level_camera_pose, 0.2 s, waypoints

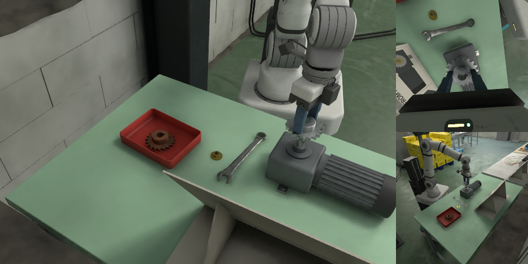R 243 517 606, 0 100 0, 72 0 70, 44. Camera 686, 1 67 74, 100 -1 0
R561629401500600500572500570044

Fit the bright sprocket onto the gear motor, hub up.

R561630401501600501572499569034
